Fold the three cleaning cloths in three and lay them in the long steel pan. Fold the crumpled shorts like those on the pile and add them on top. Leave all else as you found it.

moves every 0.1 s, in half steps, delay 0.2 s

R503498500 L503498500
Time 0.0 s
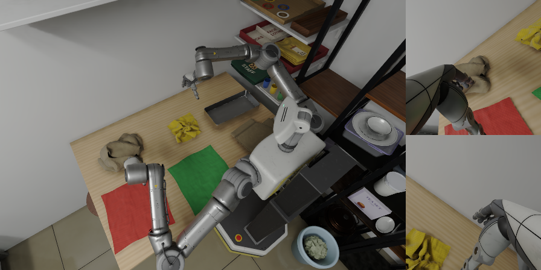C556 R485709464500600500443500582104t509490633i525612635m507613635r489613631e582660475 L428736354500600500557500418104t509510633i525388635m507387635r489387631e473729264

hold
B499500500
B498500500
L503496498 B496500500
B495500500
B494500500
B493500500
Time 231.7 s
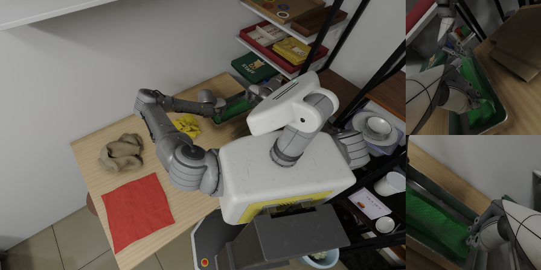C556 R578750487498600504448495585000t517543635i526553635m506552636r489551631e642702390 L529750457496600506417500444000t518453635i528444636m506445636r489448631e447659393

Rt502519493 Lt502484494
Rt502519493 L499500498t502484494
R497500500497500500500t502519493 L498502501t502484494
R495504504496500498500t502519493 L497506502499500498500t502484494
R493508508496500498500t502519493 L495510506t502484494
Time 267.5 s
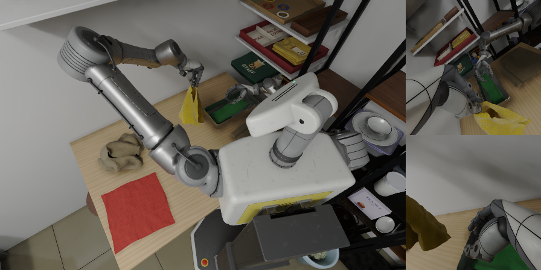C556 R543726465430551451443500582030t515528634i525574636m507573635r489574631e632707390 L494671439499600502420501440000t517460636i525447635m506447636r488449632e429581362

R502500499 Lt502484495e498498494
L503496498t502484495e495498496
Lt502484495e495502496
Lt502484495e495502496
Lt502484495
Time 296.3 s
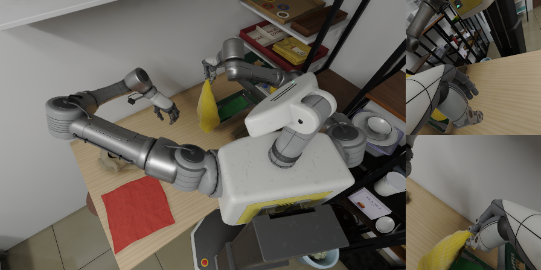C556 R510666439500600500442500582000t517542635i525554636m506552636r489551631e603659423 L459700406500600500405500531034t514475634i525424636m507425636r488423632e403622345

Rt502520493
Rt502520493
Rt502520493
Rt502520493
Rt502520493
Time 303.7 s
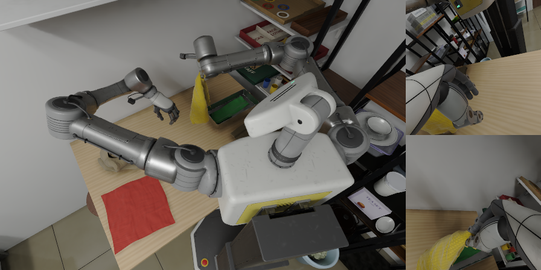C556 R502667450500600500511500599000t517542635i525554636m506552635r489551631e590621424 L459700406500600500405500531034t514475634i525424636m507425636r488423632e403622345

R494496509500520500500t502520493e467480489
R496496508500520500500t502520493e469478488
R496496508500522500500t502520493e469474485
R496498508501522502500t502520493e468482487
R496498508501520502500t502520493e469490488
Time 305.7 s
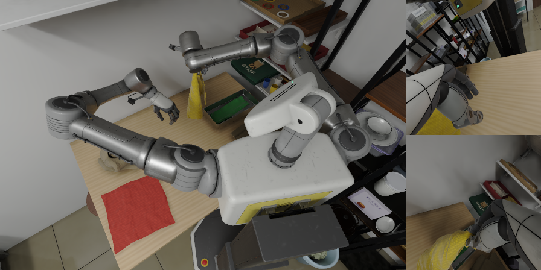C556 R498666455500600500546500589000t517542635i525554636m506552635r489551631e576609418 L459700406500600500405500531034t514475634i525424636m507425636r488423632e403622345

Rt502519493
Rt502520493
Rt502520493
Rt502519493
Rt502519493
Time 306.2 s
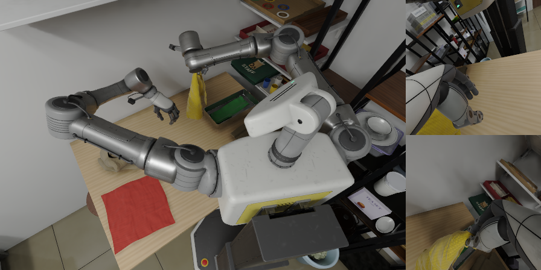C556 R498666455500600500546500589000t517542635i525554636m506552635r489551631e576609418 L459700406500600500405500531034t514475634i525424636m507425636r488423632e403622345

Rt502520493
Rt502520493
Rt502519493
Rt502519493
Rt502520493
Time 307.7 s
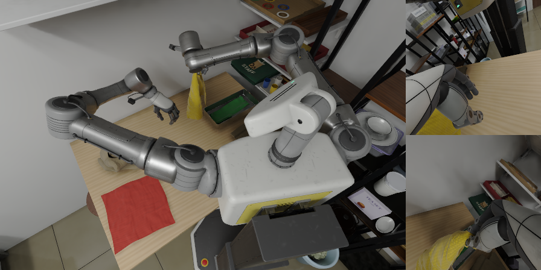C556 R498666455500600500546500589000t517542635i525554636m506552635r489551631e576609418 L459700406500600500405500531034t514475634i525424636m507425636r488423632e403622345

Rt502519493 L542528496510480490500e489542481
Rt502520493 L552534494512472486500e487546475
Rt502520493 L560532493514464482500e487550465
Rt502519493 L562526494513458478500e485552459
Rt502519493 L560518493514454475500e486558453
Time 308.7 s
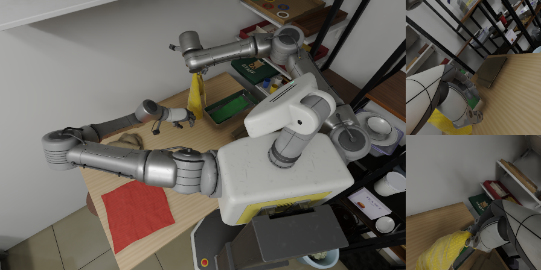C556 R498666455500600500546500589000t517542635i525554636m506552635r489551631e576609418 L483710406521595525407527476034t514475634i525424636m507425636r488423632e398640329

Rt502520493 L512482493505470484500
Rt502519493 L508486494504478489500
Rt502519493 L505490496502488493500
Rt502520493
Rt502520493 L504498499502498499500
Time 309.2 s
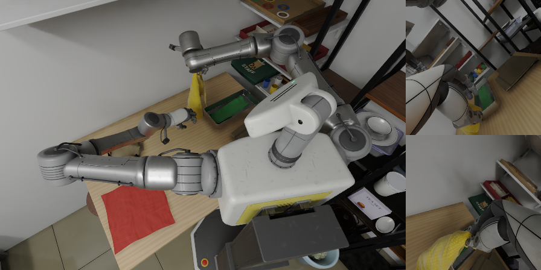C556 R498666455500600500546500589000t517542635i525554636m506552635r489551631e576609418 L486706405526590535421541454034t514475634i525424636m507425636r488423632e396645318

Rt502519493
Rt502519493
Rt502520493
Rt502520493
Rt502519493
Rt502519493
Rt502520493
Rt502520493
Rt502519493
Rt502519493 Lt500498500i500501500m500501500r500501500
Rt502520493 L504496499497498500500t500496500i500502500r500502500
Rt502520493 L504496499495494496500t501492498i500504499m500503499
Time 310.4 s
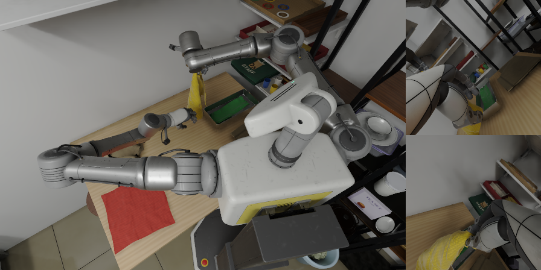C556 R498666455500600500546500589000t517542635i525554636m506552635r489551631e576609418 L486706405526589537423542452034t514475634i525424636m507425636r488423632e396646317

Rt502519493 L506498501491488492500t500499500i500501500m500501500
Rt502519493 L507498502487484489500
Rt502520493 L507498502486482488500
Rt502520493 L507498502485480486500
Rt502519493 L508498504485478486500
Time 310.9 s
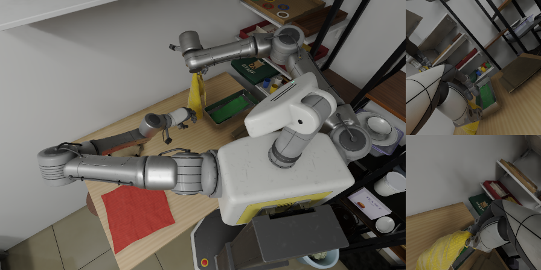C556 R498666455500600500546500589000t517542635i525554636m506552635r489551631e576609418 L487706406528590534428543446027t515470634i525427635m507427635r488425632e396644319

Rt502519493 L508498504487478485500
Rt502520493 L508498504487478485500
Rt502520493 L508498504487480485500
Rt502519493 L508496504487480485500
Rt502519493 L508500501487480485500
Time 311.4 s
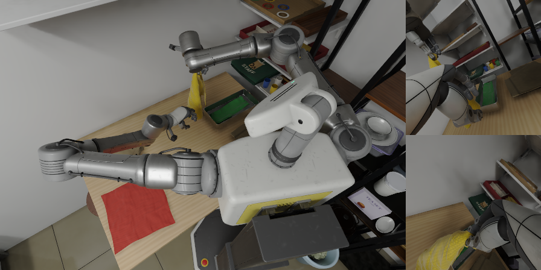C556 R498667455500600500546500589000t517542635i525554636m506552635r489551631e576609418 L488706407535590527447542426030t515472634i525426636m507426636r488425632e397643321

Rt502520493 L508498504488478487500
Rt502520493 L508498504489478486500e502502513
Rt502519493 L510498503489480486500e502508509
Rt502519493 L510500503489480486500e500510507
Rt502520493 L508500501491480487500e502514506
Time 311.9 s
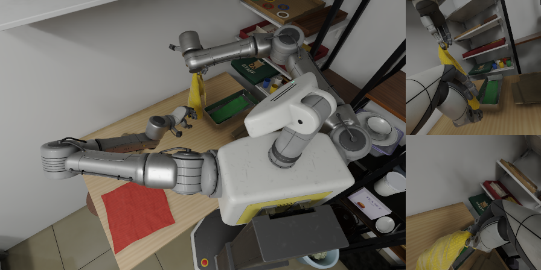C556 R498666455500600500546500589000t517542635i525554636m506552635r489551631e576609418 L490706408542588524468539414030t515472634i525426636m507426636r488425632e397643323

Rt502520493 L507498502492482489500
Rt502519493 L508498504492482489500
Rt502519493 L508498504492482489500
Rt502520493 L510500503492482489500
Rt502520493 L510498503494482489500
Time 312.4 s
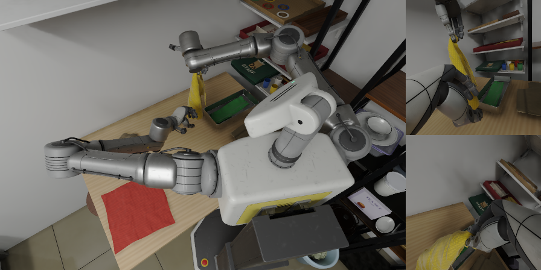C556 R498666455500600500546500589000t517542635i525554636m506552635r489551631e576609418 L491706410549584524488533407030t515472634i525426636m507426636r488425632e397646324

Rt502519493 L510498503494480489500
Rt502519493 L510498503496482491500
Rt502520493 L510500503494482489500
Rt502520493 L508500504496482488500
Rt502519493 L510500503499480488500
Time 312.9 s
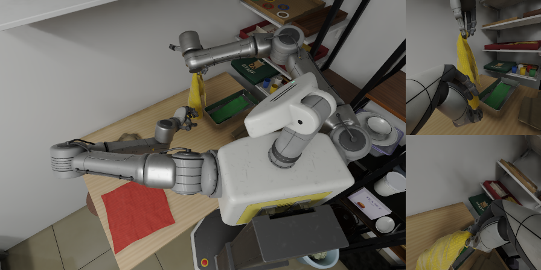C556 R498666455500600500546500589000t517542635i525554636m506552635r489551631e576609418 L493706411553580527507528404030t515472634i525426636m507426636r488425632e398651326

Rt502519493 L510500503499480488500
Rt502520493 L510502503498480487500
Rt502520493 L510502503499480486500
Rt502519493 L511502504501478487500
Rt502519493 L509502506501478487500
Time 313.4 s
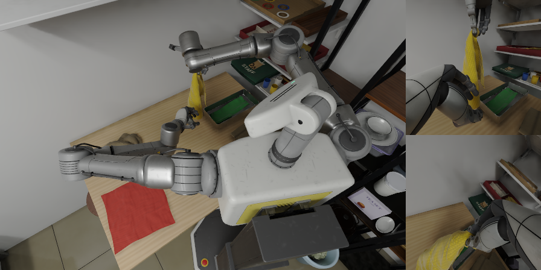C556 R498666455500600500546500589000t517542635i525554636m506552635r489551631e576609418 L495706413556575534526523406030t515472634i525426636m507426636r488425632e400659327

Rt502520493 L509502506501478484500e515542507
Rt502520493 L510502503503478483500e516544505
Rt502519493 L510504503504478485500
Rt502519493 L511504504504476485500
Rt502520493 L509504506504476485500
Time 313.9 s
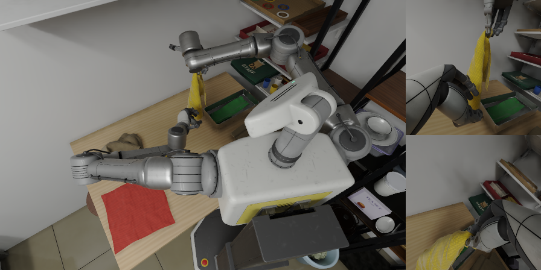C556 R498667455500600500546500589000t517542635i525554636m506552635r489551631e576609418 L497707415558567546547518414030t515472634i525426636m507426636r488425632e404671328

Rt502520493 L511504504504476485500
Rt502519493 L511504504505474484500
Rt502519493 L511504504505474484500e539558506
Rt502520493 L512504506507474485500e544564500
Rt502520493 L512504506507474485500e556578489
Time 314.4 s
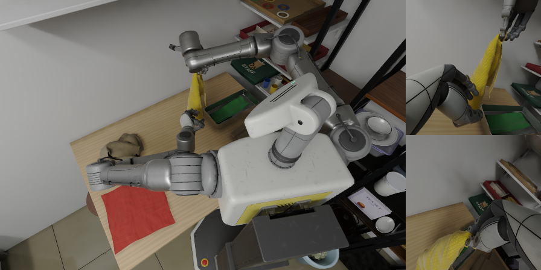C556 R498666455500600500546500589000t517542635i525554636m506552635r489551631e576609418 L499707417556557561567513427030t515472634i525426636m507426636r488425632e411687328

Rt502519493 L512506506508474484500e568588477
Rt502519493 L512504503508472484500e575588474
Rt502520493 L511504504509472486500e575576480
Rt502520493 L512504506508474487500e573564484
Rt502519493 L511504504506478488500e565554484
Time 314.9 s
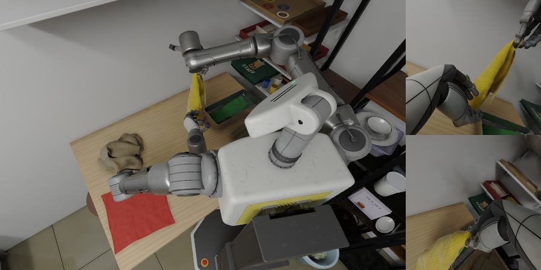C556 R498666455500600500546500589000t517542635i525554636m506552635r489551631e575609418 L500708420547545576583506445030t515472634i525426636m507426636r488425632e426707324

Rt502519493 L510502503506484491500e555542484
Rt502520493 L506502501504490495500e537526490
Rt502520493
Rt502519493 L502498499502498499500
Rt502519493
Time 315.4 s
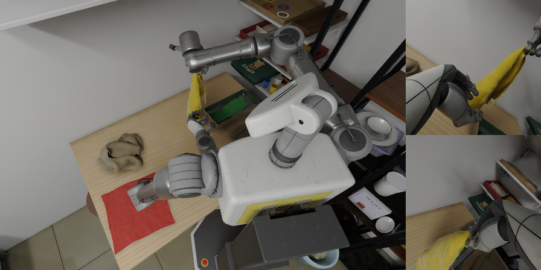C556 R498667455500600500546500589000t517542635i525554636m506552635r489551631e575609418 L502709421537537585592500460030t515472634i525426636m507426636r488425632e442719320

Rt502520493 Li500501500m500501500r500501500
R504498499500502500500t502520493 L504498499t501497500i500504500m500504500r500504500
R504498499500506500500t502519493 L505498504501498502500t500496499i500503499m500502499r500504500
R504498502500508500500t502519493 L504498509501496502500t500499500i500502500m500502500r500502500
R504498505501510502500t502520493 L504498512503494500500t500499500i500501500r500501500
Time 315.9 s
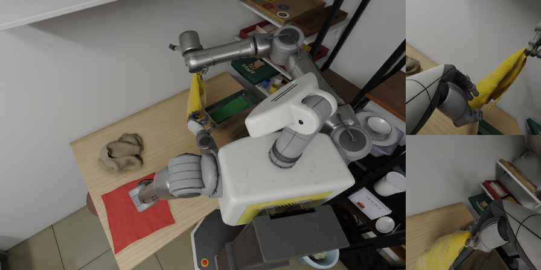C556 R498666455500600500546500589000t517542635i525554636m506552635r489551631e575609418 L502709422537536586592500461028t515471634i525428636m507428636r488427632e443720320

R505498506500512500500t502520493 L505498514502492499500t500496499i500503500m500502500
R504498505500514500500t502519493e480492490 L505498516502490499500t500499500i500501500m500501500
R504496505502514499500t502519493 L506498518503490500500
R504496505502514499500t502520493e481488487 L505498516503492500500
R505498506500516500500t502520493 L505498516502492499500
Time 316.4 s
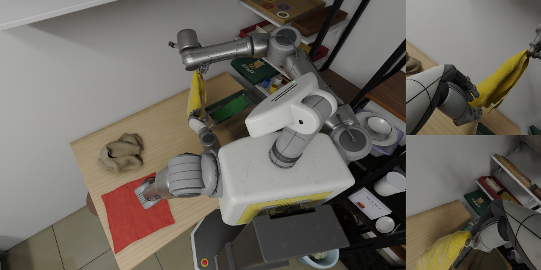C556 R499667457500600499555501584000t517542635i525554636m506552635r489551631e572609416 L502709425531535588594500466020t516467634i525432635m507431635r488429632e447722323

R505498506501516502500t502519493e479490488 L506498518502490499500
R505498506500514500500t502519493e481492487 L506498518503490500500
R505496506500514500500t502519493e478492487 L507498517503490500500
R505498506500514500500t502520493e477500489 L505498516502490499500
R505498506503514500500t502519493 L505498516502492499500
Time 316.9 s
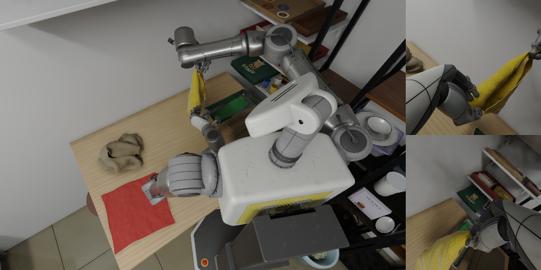C556 R499667459500600500566500575000t517542635i525554636m506552635r489551631e568606414 L503709431523533591597501475022t515468634i525431635m507430635r488429632e454724328

R504496505502514499500t502519493 L505498516503492500500
R504496505500514500500t502519493 L506500515501492502500e518500524
R505498504500512500500t502519493 L505498514500492500500
R504500502500508500500t502519493 L504498509502494499500
R504498502t502519493 L504498505
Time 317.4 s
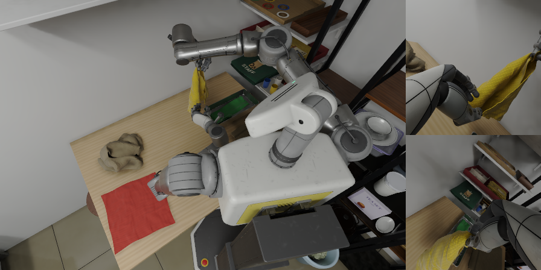C556 R499666462500600500575500566000t517542635i525554636m506552635r489551631e563606411 L503709436516532593598501483022t515468634i525431635m507430635r488429632e459725333

Rt502519493
Rt502520493
Rt502520493
R505498496501502502500t502519493
Rt502519493
R503498498500500500500t502520493
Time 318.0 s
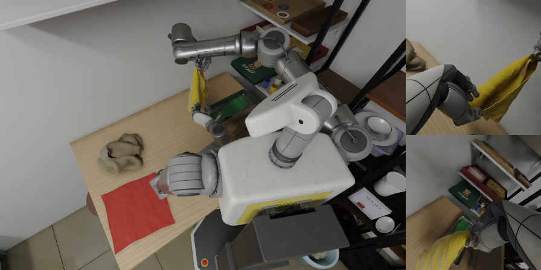C556 R499666462500600500577500564000t517542635i525554636m506552635r489551631e562607411 L503709437515531594599500485022t515468634i525431635m507430635r488429632e461725335

Rt502520493
Rt502519493
Rt502519493
Rt502520493
Rt502520493
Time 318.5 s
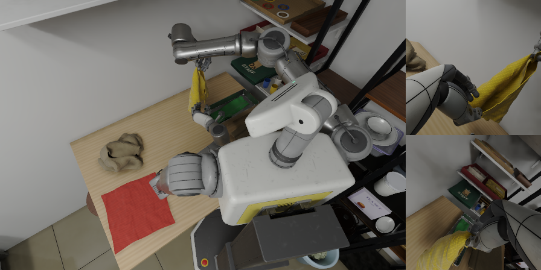C556 R499667462500600500577500563000t517542635i525554636m506552635r489551631e562607411 L503709437515531594599500485022t515468634i525431635m507430635r488429632e461725335

Rt502519493
Rt502519493
Rt502520493
Rt502520493
Rt502519493
Rt502519493
Rt502520493
Rt502520493
Rt502519493
Rt502519493
Rt502520493
Rt502520493 L503498500
Rt502519493 L503502508
Rt502519493 L505506516
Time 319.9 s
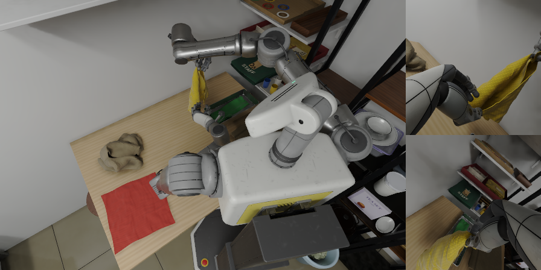C556 R499667462500600500577500563000t517542635i525554636m506552635r489551631e562607411 L503709437515531594599500485022t515468634i525431635m507430635r488429632e461725335

Rt502520493 L506508525
Rt502520493 L507510530
Rt502519493 L508512534e506492528
Rt502519493 L509512536e510494527
Rt502520493 L507514537e525502517
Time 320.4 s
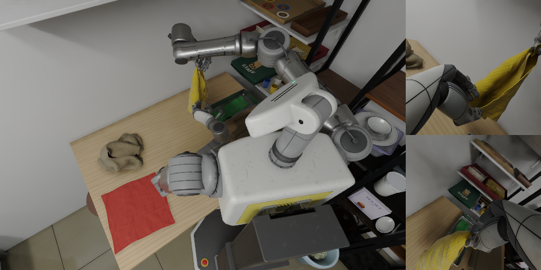C556 R499667462500600500577500563000t517542635i525554636m506552635r489551631e562607411 L504711442515531594599500485022t515468634i525431635m507430635r488429632e462725337

Rt502520493 L506512535e533508508
Rt502519493 L508512534
Rt502519493 L507510530
Rt502520493 L507508522
Rt502520493 L503506515
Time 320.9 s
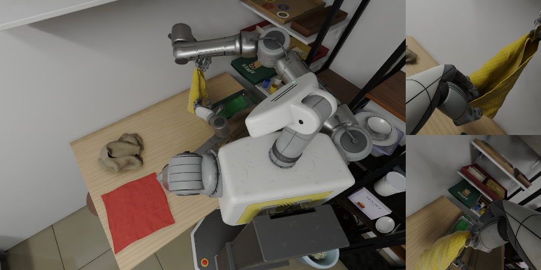C556 R500667462500600500577500563000t517542635i525554636m506552635r489551631e562607411 L505715452514531594599500485022t515468634i525431635m507430635r488429632e468725341

Rt502519493
Rt502519493
Rt502520493
Rt502520493
Rt502519493
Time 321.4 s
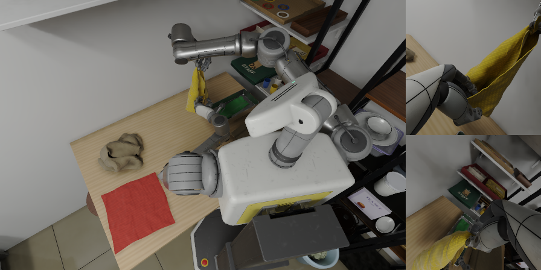C556 R499667462500600500577500563000t517542635i525554636m506552635r489551631e562607411 L506717456515531594599500485022t515468634i525431635m507430635r488429632e469724344

Rt502519493
Rt502520493
Rt502520493
Rt502519493
Rt502519493
Rt502520493
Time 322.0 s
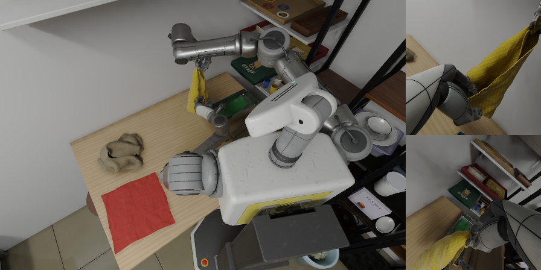C556 R499667462500600500577500563000t517542635i525554636m506552635r489551631e562607411 L506717456515531594599500485022t515468634i525431635m507430635r488429632e469724344

Rt502520493
Rt502519493
Rt502519493
Rt502520493
Rt502520493 Lt500499500i500502500m500503500r500503500
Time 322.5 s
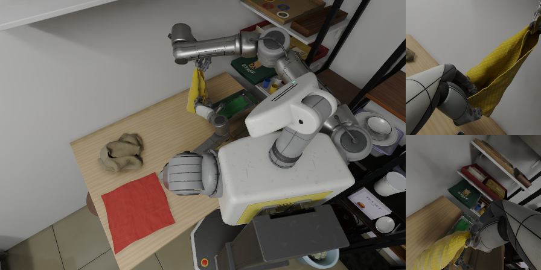C556 R499667462500600500577500563000t517542635i525554636m506552635r489551631e562607411 L506717456515531594599500485022t515468634i525431635m507430635r488429632e469724344

Rt502519493 Lt501496500i500505500m500505500r500506500
Rt502519493 Lm500505500
Rt502520493 Lt501496500i500505500m500505500r500506500
Rt502520493 Lt501497500i500505500m500505500r500506500
Rt502519493 Lt501497500i500505500m500506500r500506500
Rt502519493 Lt501497501i500505500m500506500r500506500
Rt502520493 Lt501497501i500505500m500506500r500506500
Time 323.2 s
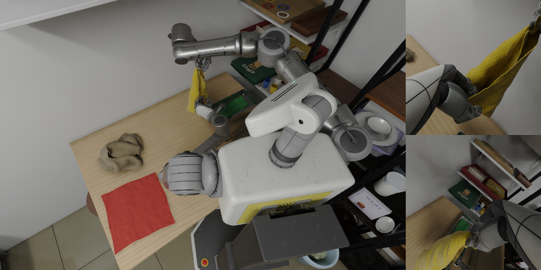C556 R499667462500600500577500563000t517542635i525554636m506552635r489551631e562607411 L506717456515531594599500485011t516464634i525437635m507437636r489437632e469724344

Rt502520493 Lt501496500i500505500m500506500r500506500
Rt502519493 Lt501494500i500506500m500506500r500505499
Rt502519493 Lt501493500i500506499
Rt502520493 Lt501492499
Rt502520493 Lt501490497i498505498m499505497r500501500
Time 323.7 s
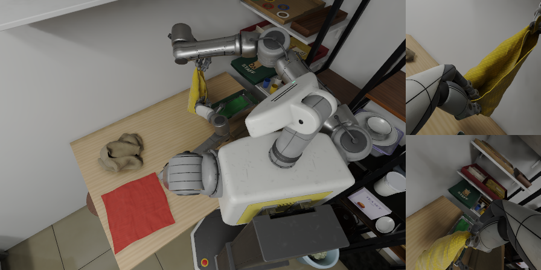C556 R499667462500600500577500563000t517542635i525554636m506552635r489551631e562607411 L506717456515531594599500485000t517461635i526444636m507446636r489447632e469724344

Rt502519493 Lt502483495i497509497m499507497
Rt502519493 Lt503478492i496512495m499508495
Rt502520493 Lt503478492m499508496
Rt502520493 Lt503478492
Rt502519493 Lt503478492
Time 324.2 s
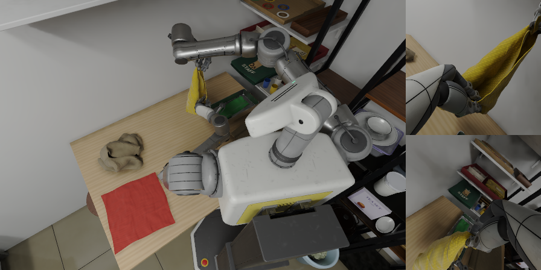C556 R499667462500600500577500563000t517542635i525554636m506552635r489551631e562607411 L506717456515531594599500485000t517460636i525446636m507446637r489449631e469724344

Rt502519493 Lt503478492
Rt502520493 Lt503478492
Rt502520493 Lt503478492
Rt502519493 Lt503478492
Rt502519493 Lt503478492
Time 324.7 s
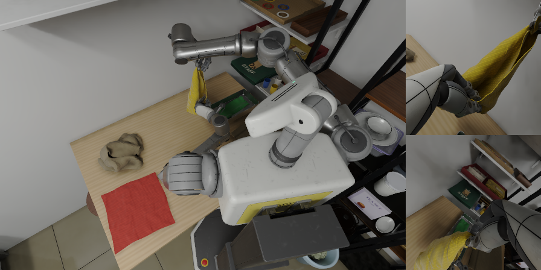C556 R499667462500600500577500563000t517542635i525554636m506552635r489551631e562607411 L506717456515531594599500485000t517459636i525446636m507446637r489449631e469724344

Rt502520493 Lt503478492
Rt502520493 Lt503478492
Rt502519493 Lt503478492
R506496498500498500500t502519493 L503498498498502501500t503478492
R509496498500496500500t502520493 L500496497497504502500t503478492
R511498502500492500500t502520493 L498494497494508502500t503478492
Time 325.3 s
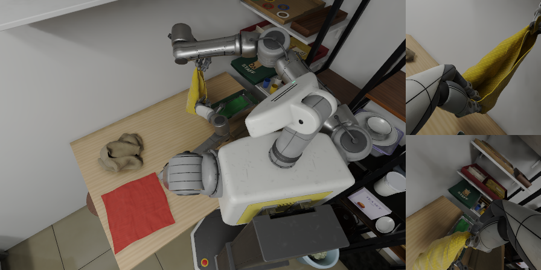C556 R499667462500600500577500563000t517542635i525554636m506552635r489551631e562607411 L506717456515531594599500485000t517459636i525446636m507446637r489449631e469724344

R515498504500488500500t502519493 L496492495494512502500t503478492
R518498504500486503500t502519493 L495492494491516502500t503478492
R521498505500484503500t502520493 L494490495490516503500t503478492
R522498506500484500500t502520493 L494490495490518503500t503478492e460484502
R522498506500484500500t502520493 L495490494490518503500t503478492
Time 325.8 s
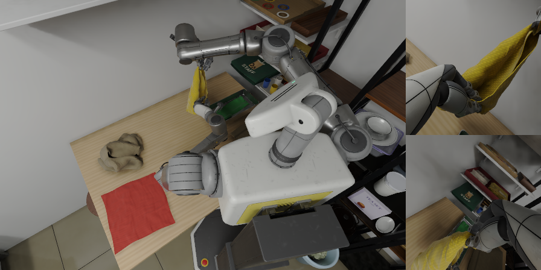C556 R502666463500600500572500570000t517542635i525554636m506552635r489551631e567605413 L505716455522536591597500476000t517459636i525446636m507446637r489449631e464724342

R520498507500484500500t502519493 L495488494490518503500t503478492
R522498506500482500500t502520493 L495488496491516504500t503478492
R523498508500482500500t502520493 L495488496491516504500t503478492
R524498505498482501500t502520493 L496486495491516504500t503478492
R524498505500484500500t502520493e532492506 L495486494491516504500t503478492
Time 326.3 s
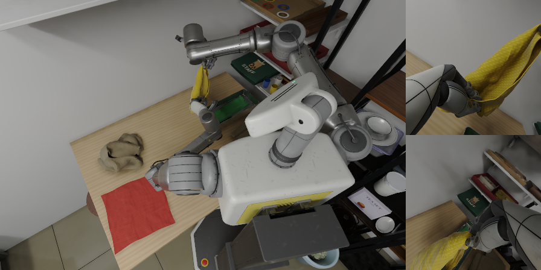C556 R507666466500600500561500580000t517542635i525554636m506552635r489551631e576604416 L503714454534545582592500462000t517459636i525446636m507446637r489449631e455720342

R522496506501484502500t502520493 L494488495490516507500t503478492
R521496505500484500500t502520493 L495488496490516507500t503478492e461472514
R524498505500484500500t502520493 L495486496490516507500t503478492
R525500507500484500500t502520493 L496484495490516507500t503478492
R525500507500482500500t502520493 L496486495490516507500t503478492
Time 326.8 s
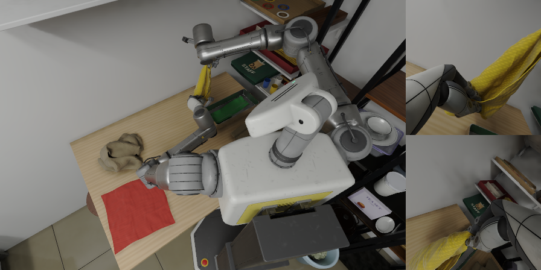C556 R511666468500600500549500587000t517542635i525554636m506552635r489551631e585602418 L502712453542553574587500450000t517459636i525446636m507446637r489449631e446715343

R524498505500482500500t502520493 L496486495492516506500t503478492
R524498505500484500500t502520493 L496484495492516506500t503478492
R524500505500484500500t502520493 L496484495493516508500t503478492
R524500505500484500500t502520493 L496484495493518508500t503478492
R525500507500484500500t502520493 L499484496493518508500t503478492
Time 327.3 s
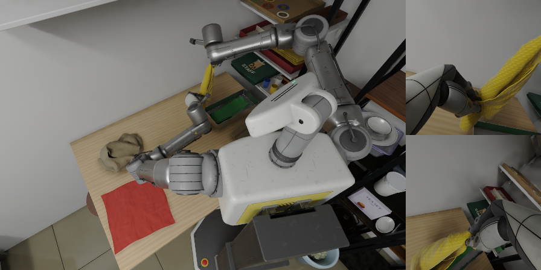C556 R517666470500600500534500594000t517542635i525554636m506552635r489551631e594601420 L501709452549562561578500437000t517459636i525446636m507446637r489449631e437708346

R526500505499482498500t502520493 L499482496492518509500t503479492e466458518
R526500505499482498500t502520493 L499482496493516508500t503479492e466456518
R525500504499482498500t502520493 L496482495493518508500t503478492e468458514
R525502504500484500500t502520493 L496482495493518508500t503478493e471460511
R525502504500484500500t502520493 L496480495493518508500t503478493
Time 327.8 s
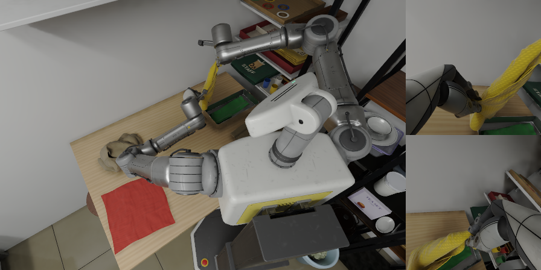C556 R523667472502600500519500598000t517542635i525554636m506552635r489551631e603601421 L500706451553569549567501426000t517459636i525446636m507446637r489449631e429698349

R525500507499484498500t502520493 L499480496493518508500t503478493
R524500505499484498500t502520493 L499482496495516506500t503479492
R521500505502486499500t502520493 L499484496495514506500t503479492
R517500503502490499500t502520493 L500486497496512505500t503479492
R512500499500494500500t502520493 L502490496498508504500t503479492
